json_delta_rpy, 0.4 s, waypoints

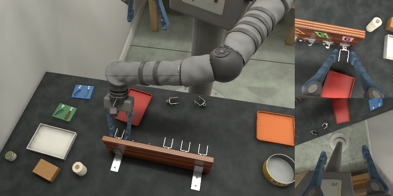R 327 -94 1162, 0 0 -100, 21 -98 0, 124. L 661 -15 906, 46 18 -87, 37 -93 0, 39. Camera 857 361 1762, -38 -38 -85, -58 81 -10

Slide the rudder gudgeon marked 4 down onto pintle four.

{"right": {"position": {"x": 0.0, "y": -0.1, "z": 0.0}}, "left": {"position": {"x": 0.1, "y": 0.3, "z": 7.0}, "grip": 0.00}}
